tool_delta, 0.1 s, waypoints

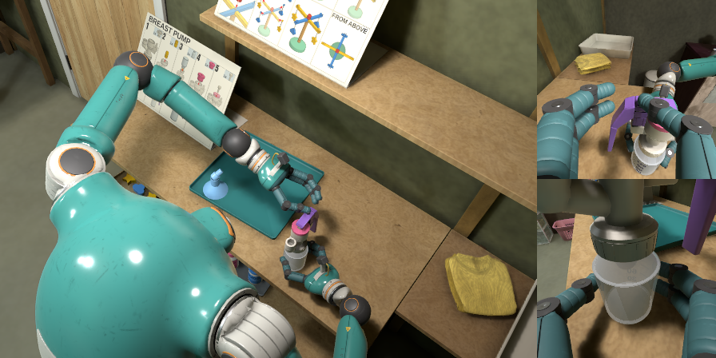R 137 1133 626, -53 31 79, 83 0 56, 55, tips 0 -36 145, 12 36 147, -12 37 146. L 158 968 679, 79 28 -55, -57 -1 -82, 25, tips 0 22 145, 12 -21 147, -12 -21 147. Base. Camera 1176, 5 79 61, 100 -6 0

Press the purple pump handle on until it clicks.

R501500499501500500486t500527492i500479495m500476494 L491499502500499500501t500501500i500500499m500500500 B500500500
